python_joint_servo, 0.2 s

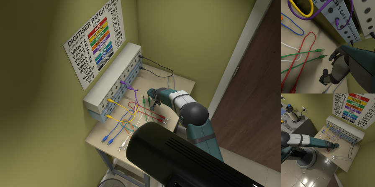R joints -45 54 83 6 -23, 538 473 917, 18 -15 -97, 45 89 -5, 22, tips 17 21 106, 17 73 107, 7 43 74. Torso joints 713. Base. Camera -107 192 2004, 49 29 -82, 46 -89 -4
arm.servo_j([-0.780, 0.945, 1.453, 0.112, -0.404])
arm.gripper.move(0.022)
arm.move_thumb(0.017, 0.021, 0.106)
arm.move_index(0.017, 0.073, 0.107)
arm.move_middle(0.007, 0.043, 0.074)
torso.move(0.713)
base.move(0.000, 0.000, 0.000)

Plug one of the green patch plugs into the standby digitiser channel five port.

arm.servo_j([-0.826, 1.052, 1.306, 0.114, -0.402])
arm.move_index(0.017, 0.072, 0.107)
